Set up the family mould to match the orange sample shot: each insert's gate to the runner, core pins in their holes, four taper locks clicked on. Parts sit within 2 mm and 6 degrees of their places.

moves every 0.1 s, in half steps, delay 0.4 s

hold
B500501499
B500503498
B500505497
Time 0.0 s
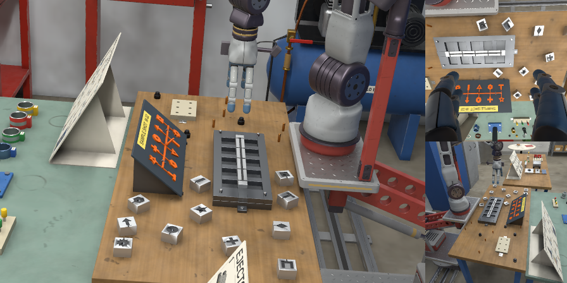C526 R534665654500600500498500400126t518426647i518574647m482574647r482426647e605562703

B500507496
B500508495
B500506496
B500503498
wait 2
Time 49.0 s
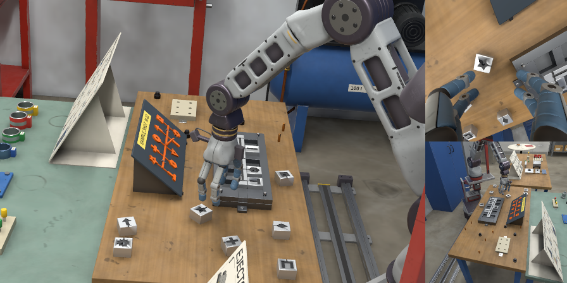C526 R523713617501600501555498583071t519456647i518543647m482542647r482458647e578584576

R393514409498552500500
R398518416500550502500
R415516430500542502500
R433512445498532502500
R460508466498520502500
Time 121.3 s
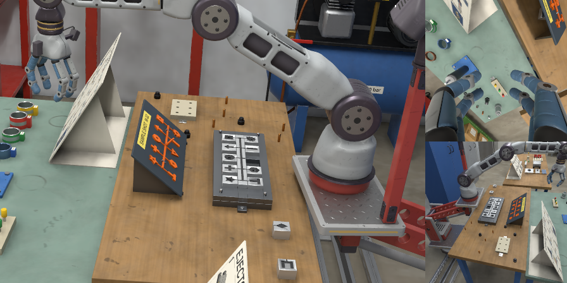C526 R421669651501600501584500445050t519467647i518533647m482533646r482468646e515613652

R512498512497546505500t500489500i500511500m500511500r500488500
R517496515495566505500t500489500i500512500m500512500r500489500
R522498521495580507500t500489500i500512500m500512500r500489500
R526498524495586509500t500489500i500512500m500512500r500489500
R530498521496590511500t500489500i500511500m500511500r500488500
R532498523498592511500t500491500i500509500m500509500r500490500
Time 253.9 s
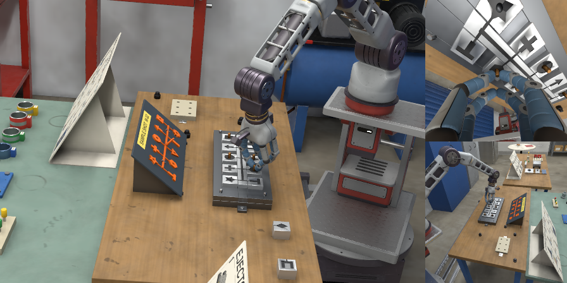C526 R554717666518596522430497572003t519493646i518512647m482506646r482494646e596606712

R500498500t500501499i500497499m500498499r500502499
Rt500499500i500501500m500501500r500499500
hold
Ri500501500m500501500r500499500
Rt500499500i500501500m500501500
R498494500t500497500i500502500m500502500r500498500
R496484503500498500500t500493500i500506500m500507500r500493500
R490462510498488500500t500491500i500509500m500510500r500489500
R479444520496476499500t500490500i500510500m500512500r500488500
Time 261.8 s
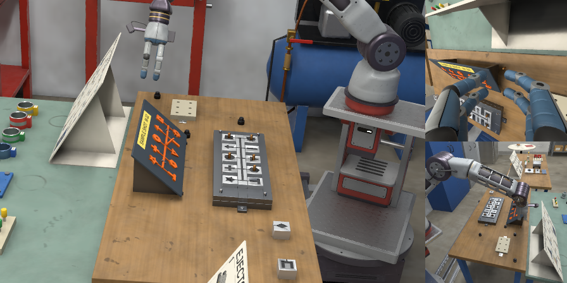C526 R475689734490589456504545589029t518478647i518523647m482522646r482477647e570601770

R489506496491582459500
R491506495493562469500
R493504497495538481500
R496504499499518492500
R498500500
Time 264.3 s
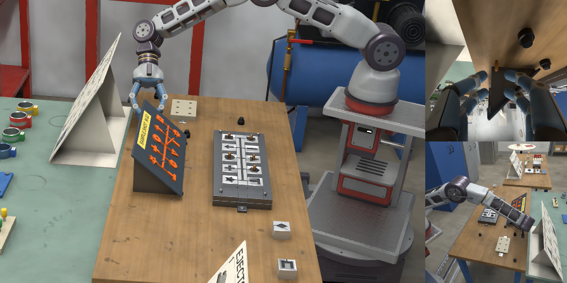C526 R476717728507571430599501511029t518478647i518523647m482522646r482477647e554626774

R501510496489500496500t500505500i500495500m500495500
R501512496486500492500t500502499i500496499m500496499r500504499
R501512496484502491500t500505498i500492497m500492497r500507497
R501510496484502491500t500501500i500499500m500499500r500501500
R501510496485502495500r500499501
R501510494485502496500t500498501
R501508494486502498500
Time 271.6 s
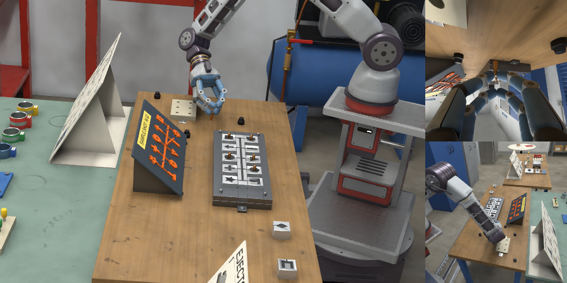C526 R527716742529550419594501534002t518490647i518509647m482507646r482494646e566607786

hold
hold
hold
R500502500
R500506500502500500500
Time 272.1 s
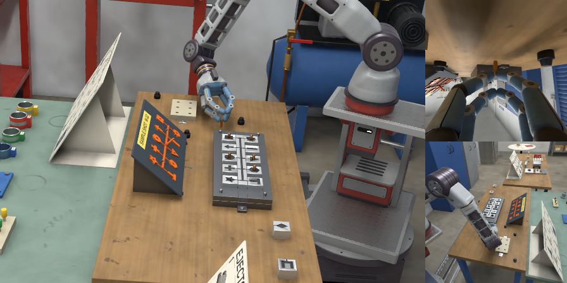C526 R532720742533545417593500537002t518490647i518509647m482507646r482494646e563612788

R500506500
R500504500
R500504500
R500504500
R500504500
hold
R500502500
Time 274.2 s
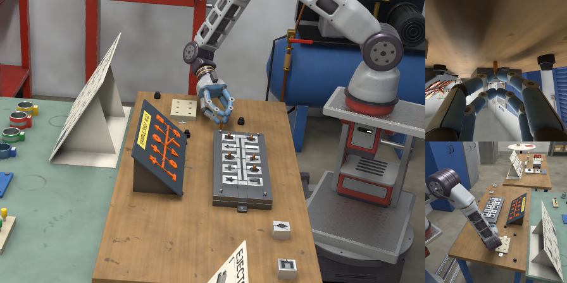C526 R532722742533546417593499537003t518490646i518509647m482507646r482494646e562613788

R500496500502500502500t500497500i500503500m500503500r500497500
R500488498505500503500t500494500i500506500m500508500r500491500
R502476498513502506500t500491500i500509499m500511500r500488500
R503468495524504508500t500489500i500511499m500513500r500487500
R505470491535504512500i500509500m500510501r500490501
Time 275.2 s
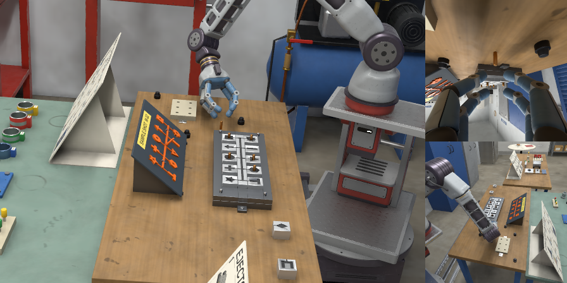C526 R532716742528561426594500535030t518476647i518522646m482522646r482478646e570601784

R503502491539504514500
R501502494530504509500
R501502496519502505500
R500502498511500502500
R500500498504500501500
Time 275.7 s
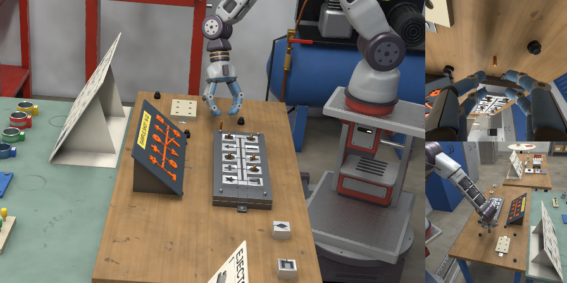C526 R533716740514589457595499530033t518475647i518525647m482524647r482475647e584587772

hold
hold
hold
hold
R502512500t500503500i500496500m500496500r500504500
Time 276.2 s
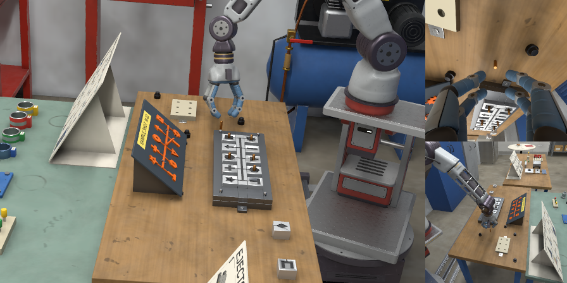C526 R533717739509595471596500528033t518475647i518525647m482524647r482475647e588584767

R502524498t500505500i500495500m500494500r500506500
R501530496t500505500i500495500
R502530498t500505500i500495500m500494500r500506500
R500522498t500505500i500495500m500494500r500506500
R500514500t500505500i500495500m500494500r500506500
Rt500505500i500495500m500494500r500506500
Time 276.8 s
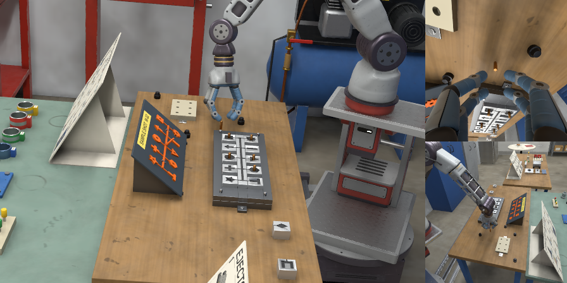C526 R533720739509595471596500528026t518479647i518521647m482520647r482479647e586585767

Rt500505500i500495500m500494500r500506500
R500500500t500505500i500495500m500494500r500506500
Rt500505500i500495500m500494500r500506500
Rt500505500i500494500m500494500r500506500
Rt500502499i500496498m500497498r500503498
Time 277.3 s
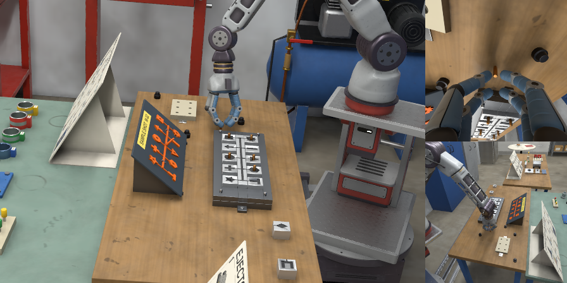C526 R533724739509595471596500528011t518486647i518514647m482512647r482487647e583588766

Rt500504497i500492496m500494496r500506496
Rm500494496
Rt500506498i500492497m500493497r500507497
hold
hold
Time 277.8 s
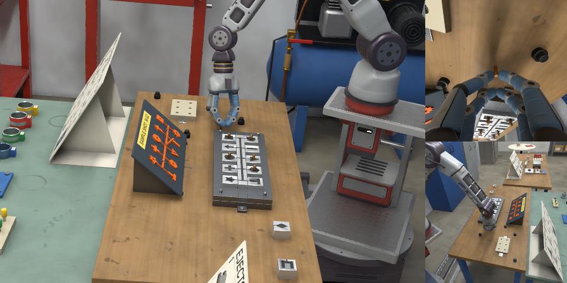C526 R533724739509595471596500528004t518490647i518510647m482506647r482493647e583588766

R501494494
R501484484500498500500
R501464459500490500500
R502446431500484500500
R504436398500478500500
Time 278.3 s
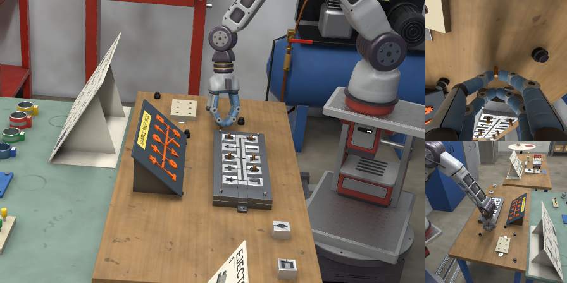C526 R533724739509595471596500528003t518491647i518510647m482506646r482494646e583588766

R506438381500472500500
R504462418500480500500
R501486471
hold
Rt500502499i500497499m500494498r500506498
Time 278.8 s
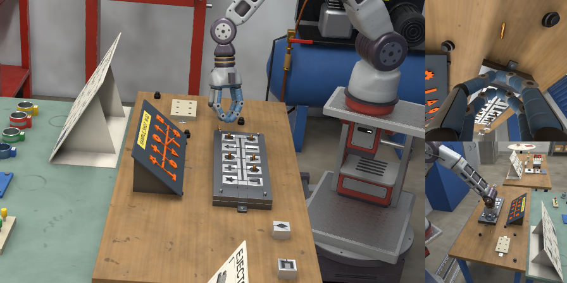C526 R534712721512595473591500541000t518493646i518506645m482506646r482494646e589584759

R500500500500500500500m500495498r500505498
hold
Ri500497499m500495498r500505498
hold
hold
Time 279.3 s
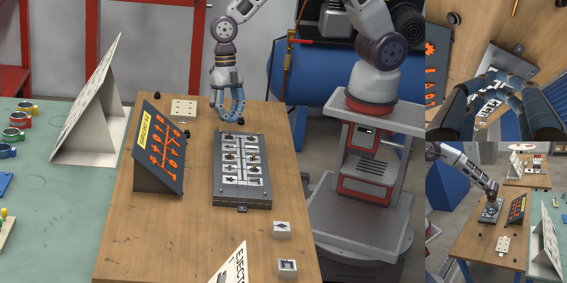C526 R534709714514596474589500546000t518493646i518506646m482506646r482493646e591584754

Rt500501500i500498499m500496499r500504499
Rt500491503i500509503m500508503r500492503
Rt500471508i500532507m500531507r500475506
Rt500450505i500546506m500556504r500451505
Rt500447498i500548500m500557497r500450500
Rt500468495i500539494m500539493r500462496
Rt500481495i500525494r500475494
Rt500491497
Rt500494498i500505498
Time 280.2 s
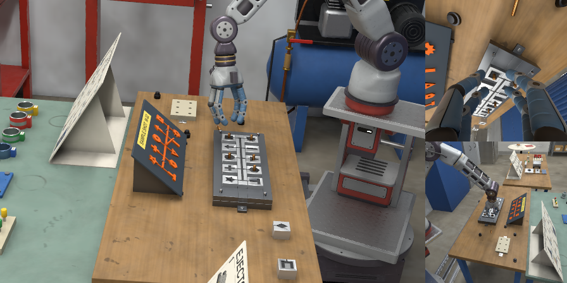C526 R534709714514596474589500546054t518464654i518534653m482535654r482469653e591584754

Rt500506499i500499499m500499499r500500498
Rt500511499i500495499m500495499r500505499
R500500502500496500500t500512500i500492500m500492500r500508500
R501500504502486502500t500510500i500490500m500491500r500509500
R502500510502474502500t500507500i500490500m500490500r500510500
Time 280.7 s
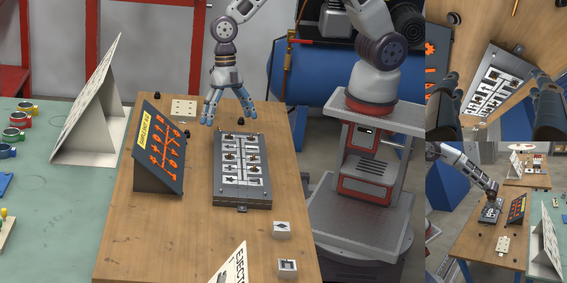C526 R534709714514596474589500546126t518425647i518574647m482573647r482427647e591584754

R503500518505454503500t500505500i500490500m500490500r500511500
R503502526505434505500t500504500i500490500m500489500r500511500
R503502530505420507500t500504500i500489500m500489500r500511500
R504502536505414507500t500505500i500489500m500489500r500511500
R503502538505412507500t500506499i500489495m500489495r500511495
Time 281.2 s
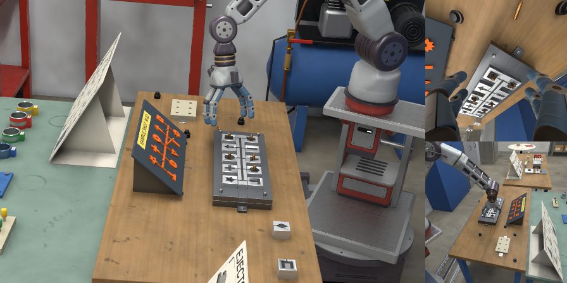C526 R535708715516596476583500555103t518442647i518561647m482561647r482438647e591585754

R501502538504410510500t500507500i500489491m500489491r500511491
R499504539502410510500t500508498i500489487m500489487r500510487
R499506539500410510500t500509494i500490488m500490488r500510488
R495514539497410509500t500509491i500490493m500490493r500510493
R493518540497410509500t500509489i500490497m500490497r500510497
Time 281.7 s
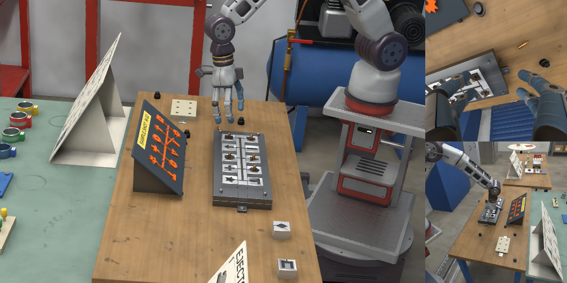C526 R535709724521598494526500597079t518449647i518544646m482544646r482456646e590586753

R489522541495412509500t500509490i500490499m500490499r500509499
R489522541493412507500t500509493i500494499m500495499
R488524539493410505500t500507497i500495500m500495500r500506500
R486524535493410505500t500506499i500495500m500496500r500505500
R485524533492412503500t500505500m500496500
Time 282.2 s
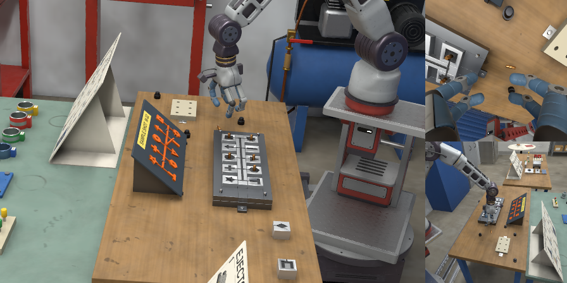C526 R534712735511599507445500584047t518464637i518527631m482527631r482473631e591584755

R485522529492416501500t500507500i500498500
R488520524492430501500
R489518518494446501500t500505500
R493512509498466500500t500500499i500497499m500497499r500503499
R497506505500484500500t500501499i500495498m500495498r500505498
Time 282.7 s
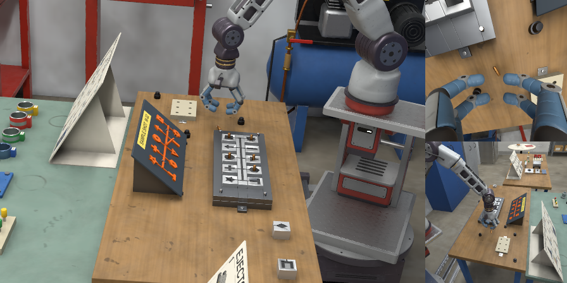C526 R530718745501600504401500517026t518476631i518518631m482519631r482482631e590584759

R498500502500494500500i500499500m500499500r500500499
Rt500501501i500502501m500502501r500498501
Rt500501501r500497501
hold
hold
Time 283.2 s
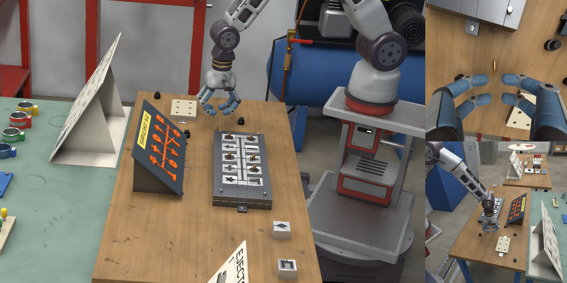C526 R528722749500600500403500474018t518481630i518515630m482515630r482485630e587586762

R502506500500498500500
R502512502500496500500
R500520502500496500500
R500524502498496500500
R500528502498496500500
R500530502
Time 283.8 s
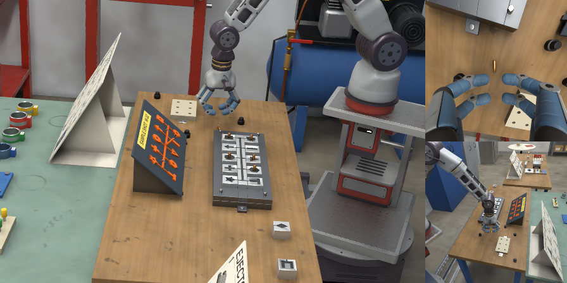C526 R528722749500600500404500473018t518482631i518517631m482517630r482483631e586586762

R498526500500498500500
R500518500
R500510500
hold
hold
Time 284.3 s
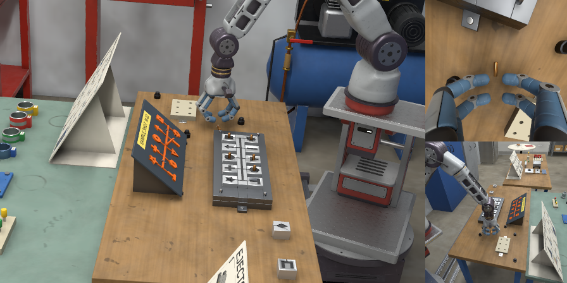C526 R528729749500600499405500470018t518483631i518517631m482517630r482483631e583589762

hold
R500500500
R500502500
hold
R500504500
hold
R500504500
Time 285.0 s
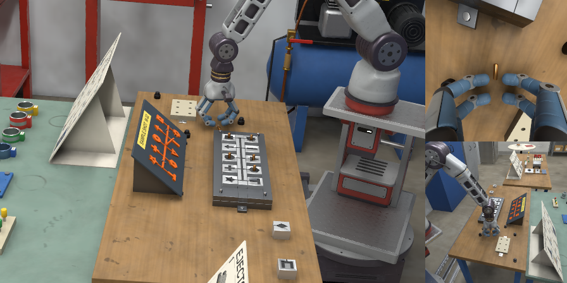C526 R528731749500600499405500469018t518483631i518517631m482517630r482483631e581591761

hold
R500504500
hold
R500502500
R500502500
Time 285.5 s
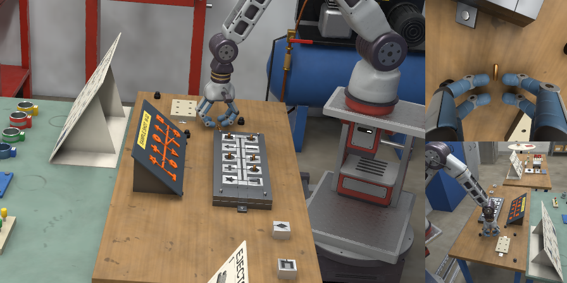C526 R528732749500600499405500469018t518483631i518517631m482517630r482483631e581591761

R500504500
R500504500
hold
R500502500
R500504500
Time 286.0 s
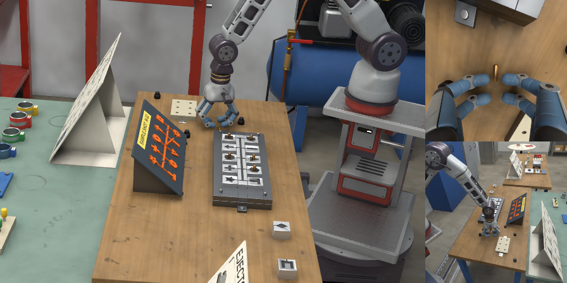C526 R528733749500600499405500469018t518483631i518517631m482517630r482483631e580592761

hold
R500500500
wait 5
Rt500503500i500497500m500498500r500502500
Rt500506500i500495500m500495500r500505500
R500502500i500495500
Rt500504500i500495500m500495500r500505500
Rt500503500i500495500m500495500r500505500
Rt500503500i500495500m500495500r500505500
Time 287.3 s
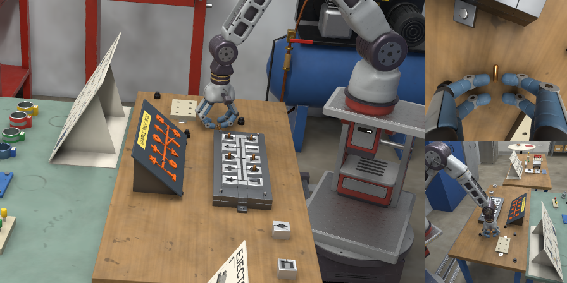C526 R528733749500600499405500469015t518484631i518516631m482516630r482484630e580592761

Rt500501500i500498500m500495500r500505500
Rt500498500i500501500m500495500r500505500
Rt500500499i500498499m500499499r500500499
Rt500503499i500495498m500497498r500503498
Rt500504498i500494497m500496497r500504497
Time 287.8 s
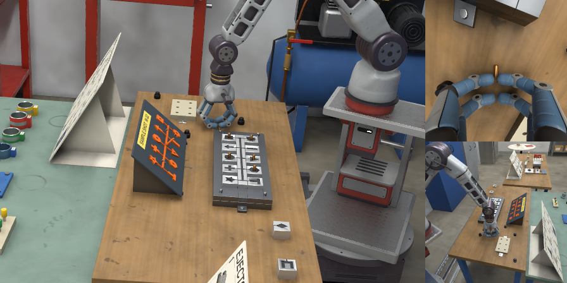C526 R528733749500600499405500469004t518490631i518510631m482509630r482491630e580592761

Ri500494497
hold
hold
R500498500
R500494500
R500490500
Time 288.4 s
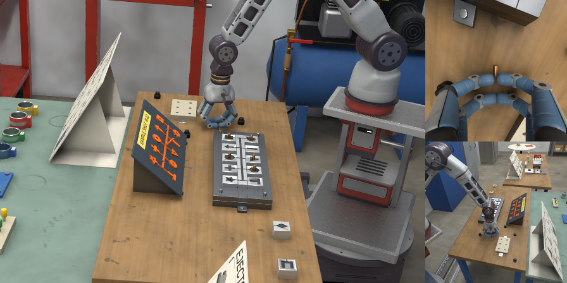C526 R528734749500600499405500469002t518490630i518509630m482506629r482494629e580592761

R500486500
R500480500
R500478500
R500486500
hold
hold
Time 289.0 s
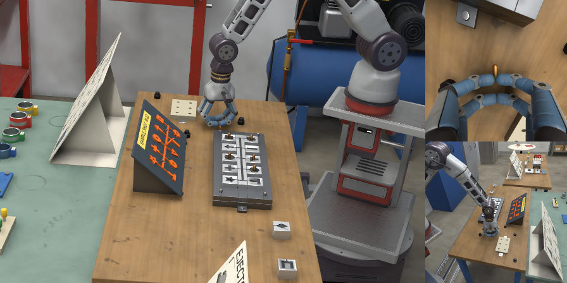C526 R528732749500600499405500469002t518490630i518508630m482506629r482494629e581591761

R500496500
R500488500502500500500
R501474496507502503500
R505466491513506504500
R509468484523510506500
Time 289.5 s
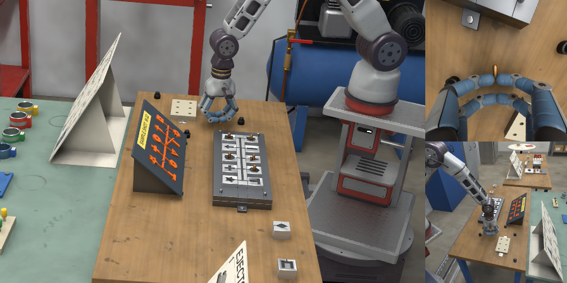C526 R528729749500600500405500469002t518490630i518508630m482506629r482494629e583589762

R512478478534514508500
R513486471542518509500
R513492467546520508500
R514496465548520508500
R514498465550518508500
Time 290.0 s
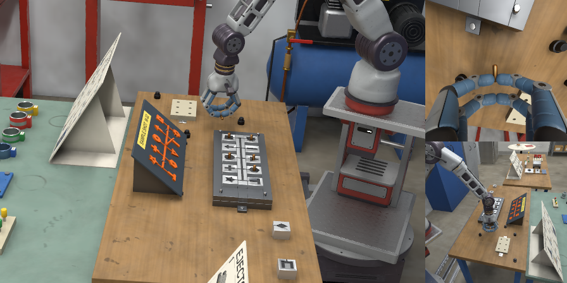C526 R529722747497599512403500474002t518490630i518508630m482506629r482494629e587586758

R512502465550518506500
R513508467547518504500
R511512472539516501500
R508512478530512499500
R504508487518508499500
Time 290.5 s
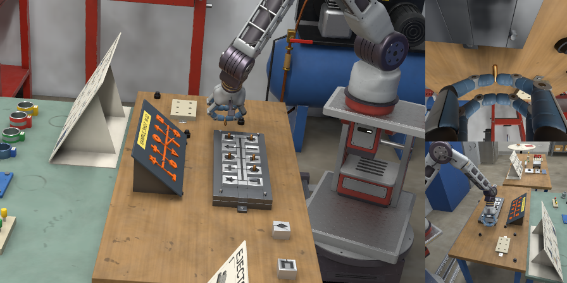C526 R533720740495584553400500491002t518490630i518508630m482506629r482494629e588592740

R503506493510504500500
hold
hold
hold
hold
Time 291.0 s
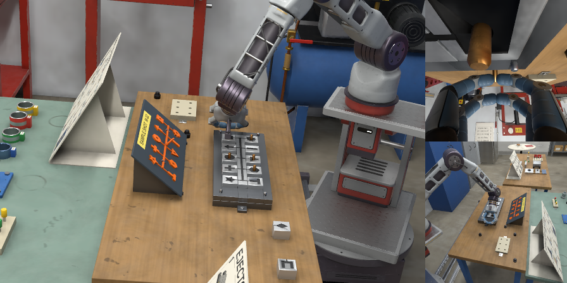C526 R535721735502567575400500502002t518490630i518508630m482506629r482494629e583607725

R499500494
R500500490498500498500
R500498488490500500500
R498496490480500501500
R499494494470500501500
R501494494464500500500
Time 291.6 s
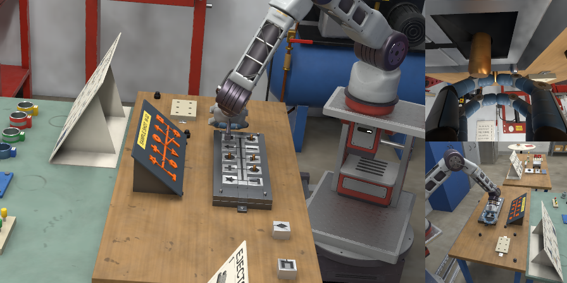C526 R535722734502566575400500503002t518490630i518508630m482506629r482494629e583608724

R501494494462500501500
R499496494464500500500
R497498496468500502500
R499498496474500503500
R502498498484500501500
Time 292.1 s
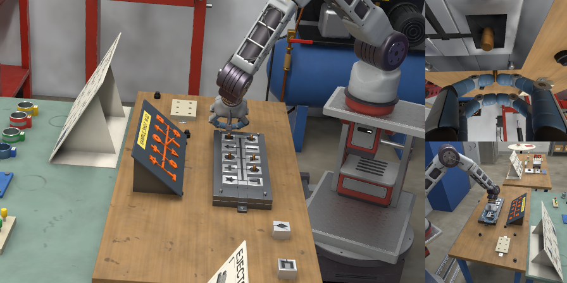C526 R535721731502582558400500503002t518490630i518508630m482506629r482494629e586600730

R500500498492500499500
R500498502
R501492506
R501482508
R499476508
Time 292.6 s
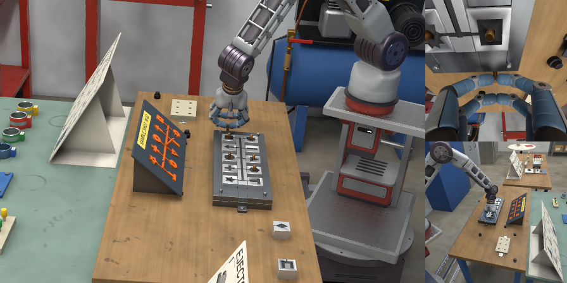C526 R535721729501592538400500502002t518490630i518508630m482506629r482494629e589592738

R499482504
hold
hold
hold
R501494494
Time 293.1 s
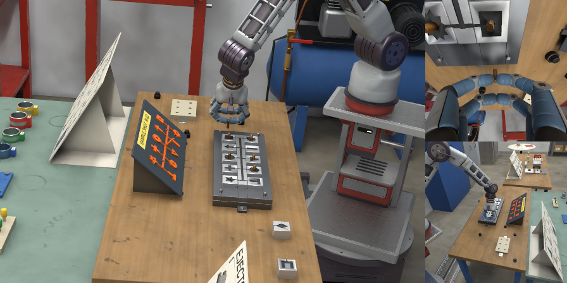C526 R535717731501593537400500502002t518490630i518508630m482506629r482494629e590590740

R499486484500498500500
R499470458498492500500
R498460431500486500500
R497462399500480500500
R495474377502476500500
R495486365502474500500
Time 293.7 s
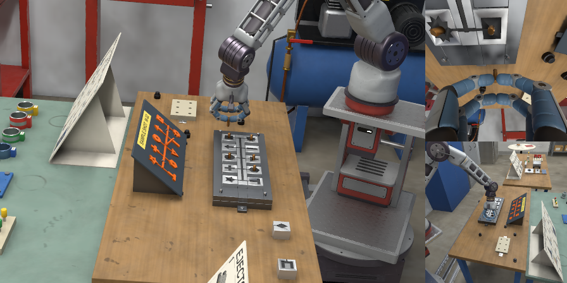C526 R535715728501593537400500501002t518490630i518508630m482506629r482494629e591589740

R494496361502474500500
R496502361500474500500
R496506361500474502500
R494514363502474502500
R495524367502474502500
